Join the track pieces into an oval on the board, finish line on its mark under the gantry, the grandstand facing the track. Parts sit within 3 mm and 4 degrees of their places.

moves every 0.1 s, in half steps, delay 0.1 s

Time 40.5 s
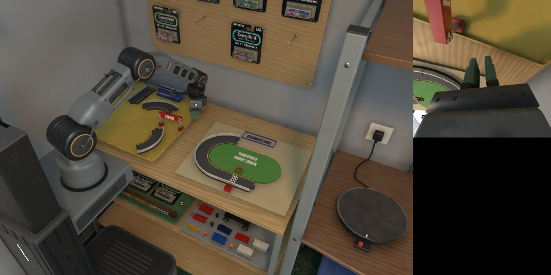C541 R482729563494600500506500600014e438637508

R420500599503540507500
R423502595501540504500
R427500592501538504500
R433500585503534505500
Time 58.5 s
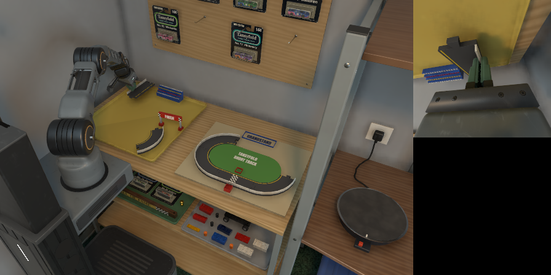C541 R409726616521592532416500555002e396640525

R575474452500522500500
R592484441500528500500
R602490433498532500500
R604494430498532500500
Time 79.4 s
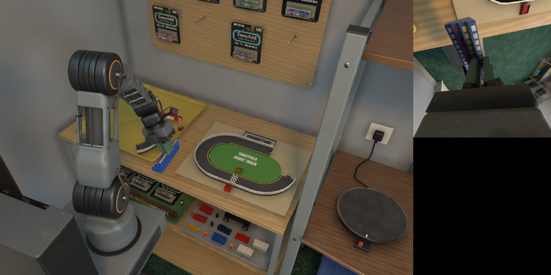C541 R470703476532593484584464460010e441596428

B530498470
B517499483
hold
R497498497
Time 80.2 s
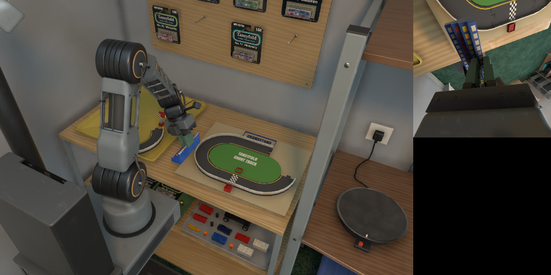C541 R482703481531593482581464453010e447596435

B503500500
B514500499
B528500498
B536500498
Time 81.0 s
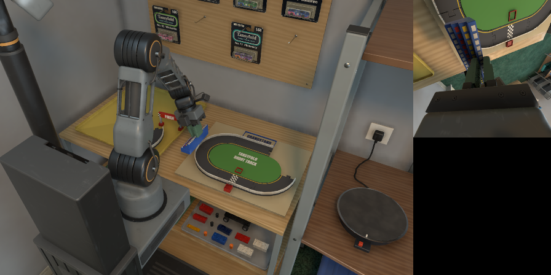C541 R490703495531593482581464453010e455596448

hold
hold
hold
R502500500500498500500
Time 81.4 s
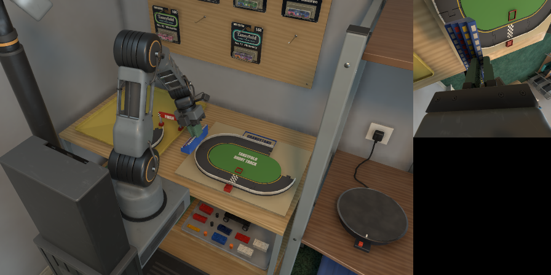C541 R490703494531593482581464453010e455596448

R518500510500488500500
R538500521500476500500
R560500532501462502500
R578500543501450502500
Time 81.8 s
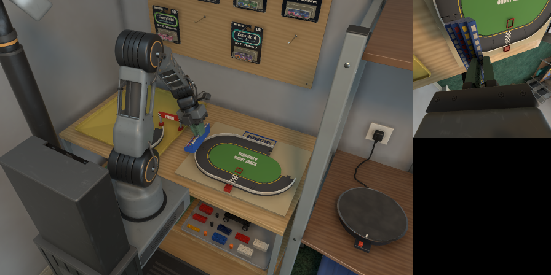C541 R496703497533593486586464464010e458597450

R594498548501440502500
R600498554501434502500
R599500552502434500500
R591500550500438500500
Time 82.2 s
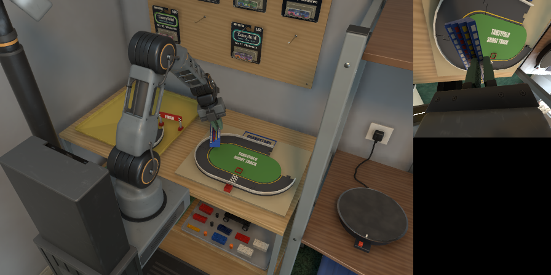C541 R516703508533594502594467506010e467601454

R586500546500442500500
R582504544500446500500
R580508543500446500500
R580514543500446502500
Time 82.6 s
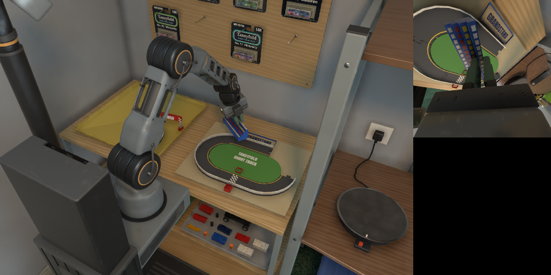C541 R535704518529595515583468546010e478608459

R584526544500444502500
R584540544500444500500
R573560539500450500500
R554576531500462500500
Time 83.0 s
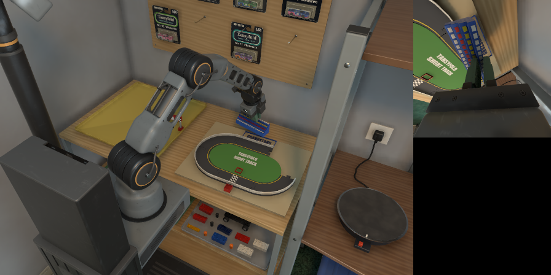C541 R555713529518595525554469578010e492624466

R531574517502478500500
R511560507502492500500
R502536500500498500500
R500518502
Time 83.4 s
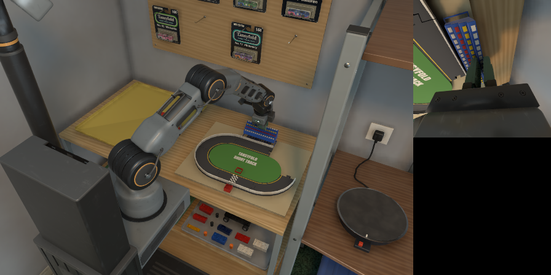C541 R559725531515595527546469583010e498635469

hold
hold
hold
hold
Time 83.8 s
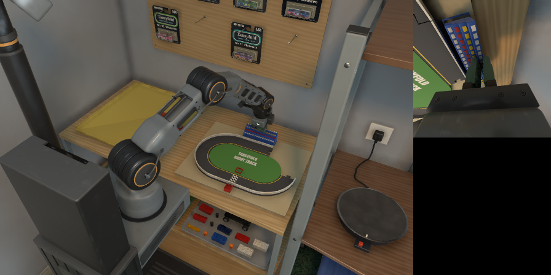C541 R559726531515595527546469583010e498635470

hold
R498500500
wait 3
R498498501
R497500503500498500500
hold
R500502500
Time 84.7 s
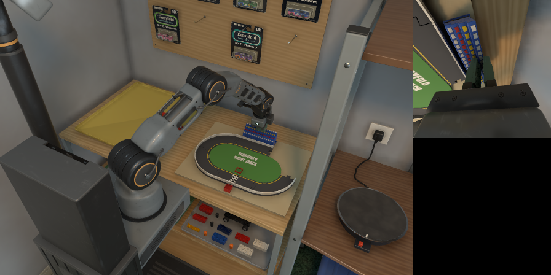C541 R558726532515595527545469584010e498635470

R500504500
R500508500
R500510500
R500508500
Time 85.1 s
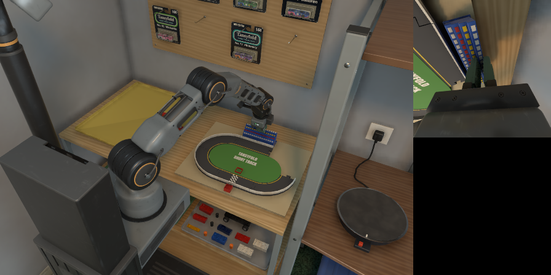C541 R558728532515595527545469584010e498636470

R500506500
hold
hold
hold
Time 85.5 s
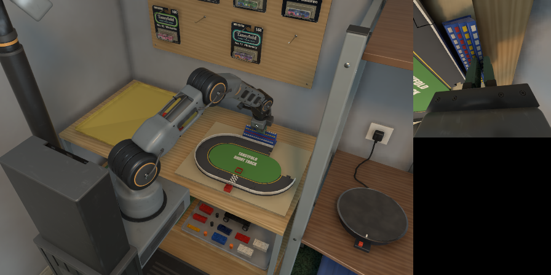C541 R558729532515595527545469584010e498636470

R500500500500500500511
hold
hold
hold
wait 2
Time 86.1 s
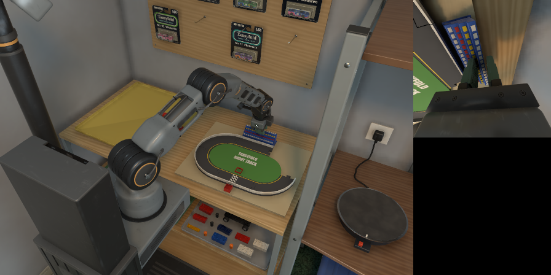C541 R558729532515595527545469584021e498636470

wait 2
R500480500
R494462499500502500500
R462470495498516501500
R428488494495532503494
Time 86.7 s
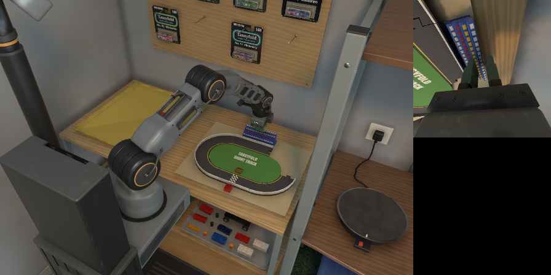C541 R555724531516595525550470581021e495631469

R405498493495540505500
R396500490494546507500
R390500489494548507500
R385500490494548509500
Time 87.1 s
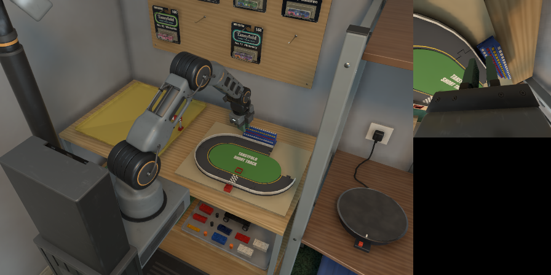C541 R532723529519597516575475561015e483621471

R385500490494550509500
R385500490494550509500
R383502490496550509500
R383502490498550510500
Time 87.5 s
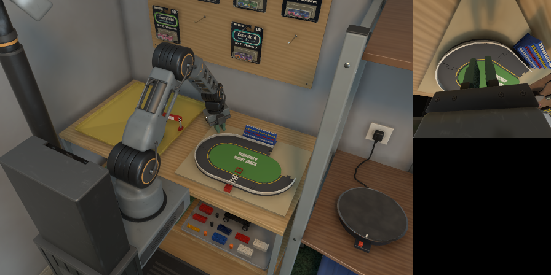C541 R507724527517598506594482530015e471614472

R385500492498552510500
R385500492499552512500
R383500491499550512500
R383500491500550510500
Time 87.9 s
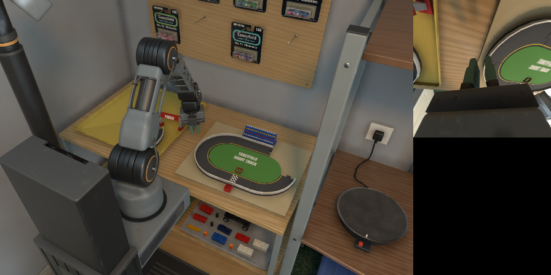C541 R481724525511599500599490492015e460610472

R383502491502550511500
R382504493504550511500
R390508495504548511500
R400514496502542509500
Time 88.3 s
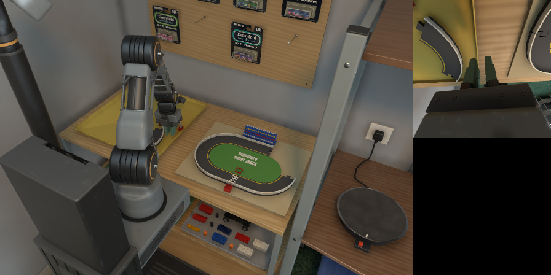C541 R453725523503600500588497453015e450609471

R427524496503532507500
R453530497503520505500
R478524499501510502500
R494514501500504502500
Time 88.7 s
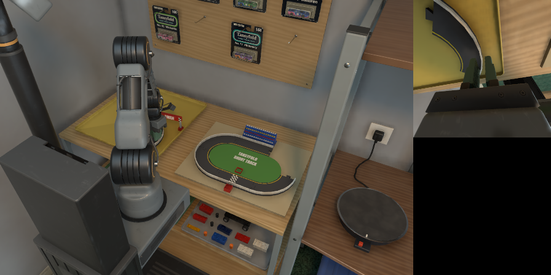C541 R444730522501600501581500442015e445611474

hold
hold
hold
R500514502
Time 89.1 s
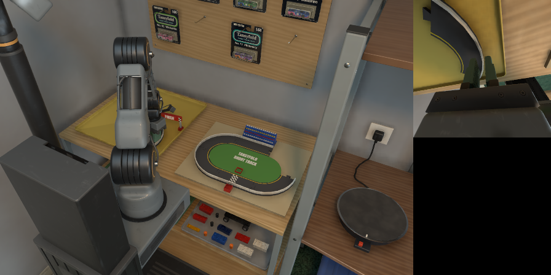C541 R444731522500600500581500441015e445611475

R500528502
R500530502
R500524500
R500520498
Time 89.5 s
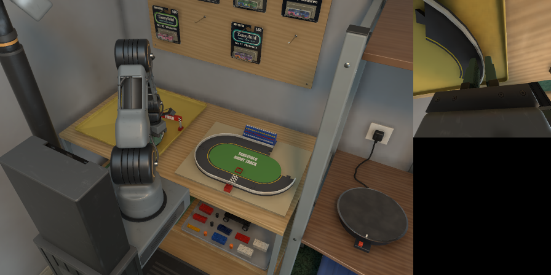C541 R444737522500600500581500441015e445615479

R500516500
hold
hold
R500500500500500500495
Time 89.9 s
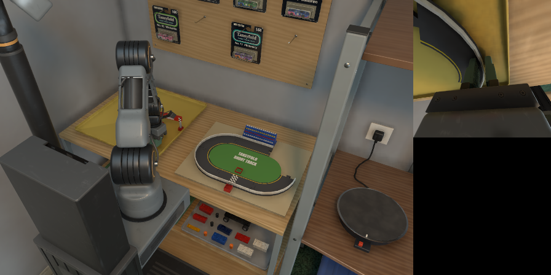C541 R444739522500600500581500441015e445616480

hold
hold
hold
R502498499500500500497
hold
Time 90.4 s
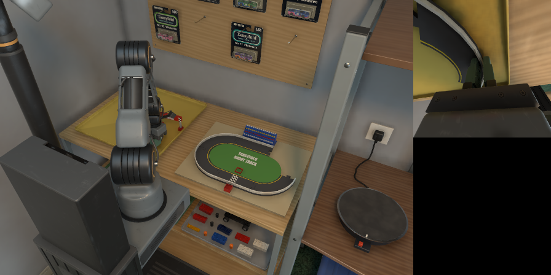C541 R444739522500600500581500441005e445616480

R500500500500500500497
hold
R500498500
R500492500500500500504
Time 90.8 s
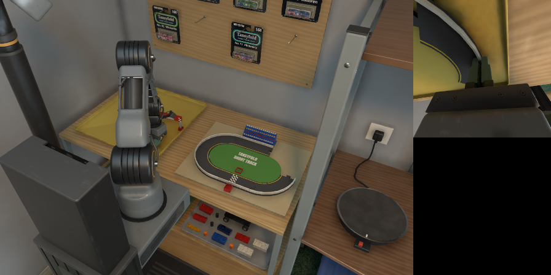C541 R444739522500600500581500441003e445616480

R500484500
R500474500
R500466500
R500468500
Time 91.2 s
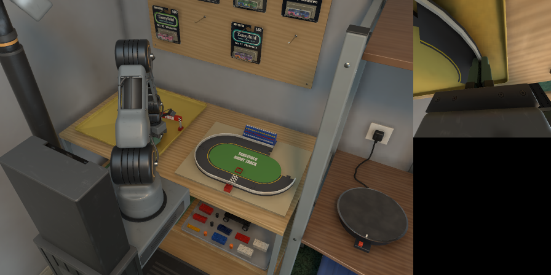C541 R444734522500600500581500441003e445613476

R500474500
R500486500
hold
hold
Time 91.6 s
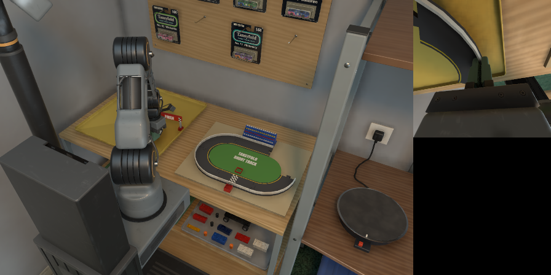C541 R444730522500600500581500441003e445611474

R517492496500496500500
R537486492500492500500
R563488486500490500500
R583492480500488500500
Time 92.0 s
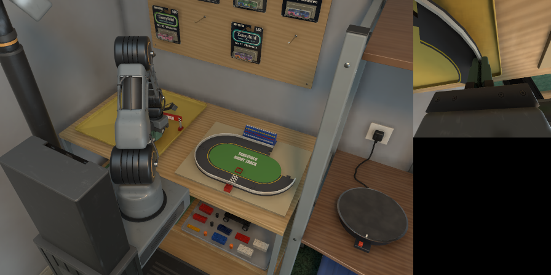C541 R450728521500600500583500445003e449609472

R600496476500484500500
R611498474500482500500
R615500473500482498500
R615500473500482498500
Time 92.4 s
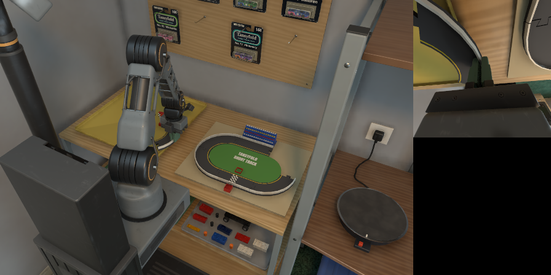C541 R473727516499600500589501455003e461608469

R613500473500480498500
R613498473500480500500
R615498473500482500500
R615500473500482498500
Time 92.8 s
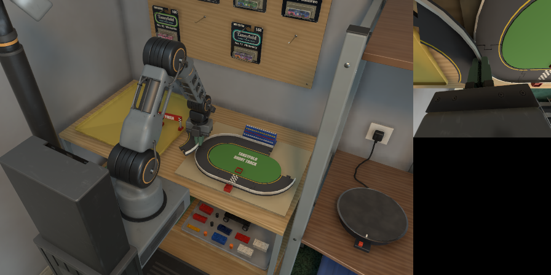C541 R498727510499600501595501469003e474610466

R615500473499482498500
R615500475499482498500
R615500475500480498500
R615500475500480500500
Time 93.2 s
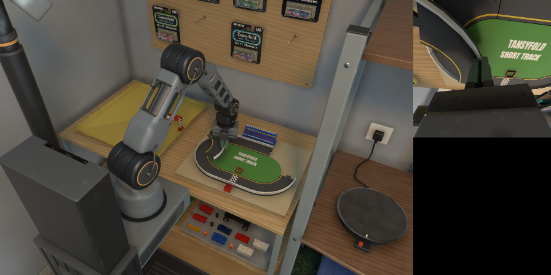C541 R526727503500600500599500485003e486615462

R615500473500482500500
R615502473500482498500
R615500475500482498500
R615500475500482500500
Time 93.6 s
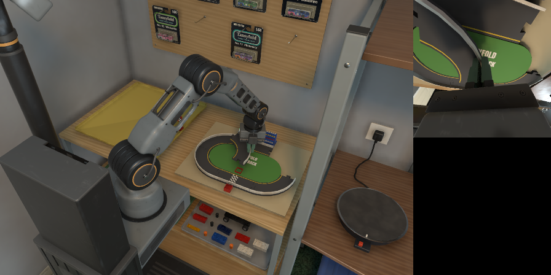C541 R548727498500600500600500497003e498624459

R616500476500480500500
R615502475500480498500
R608506476500484498500
R598512477500486498500
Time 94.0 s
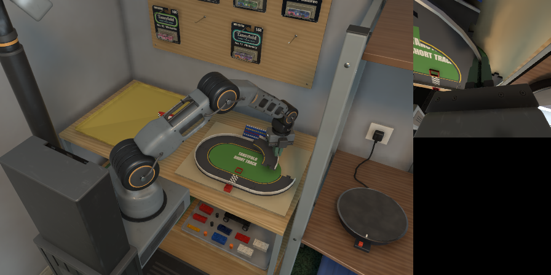C541 R574727492499600500599501511003e510640456

R567524485500488498500
R534534494
R515526499
R504514501
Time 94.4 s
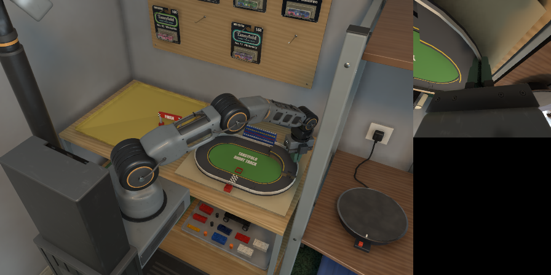C541 R586733489500600500598500518003e515653455

hold
hold
R500500502
hold
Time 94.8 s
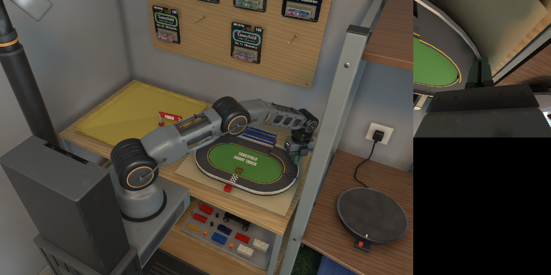C541 R586734489500600500598500518003e515653455

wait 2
R496500501500498500500
R491500502
R491502502
hold
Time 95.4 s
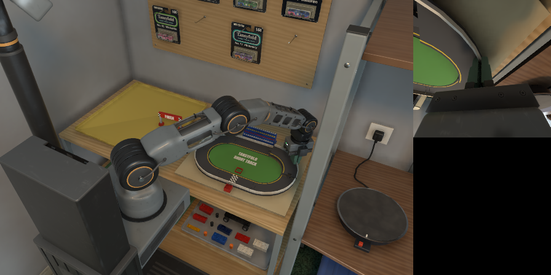C541 R585734489500600500598499519003e515652455

R500506500
R500510498
R500514498
R500516500
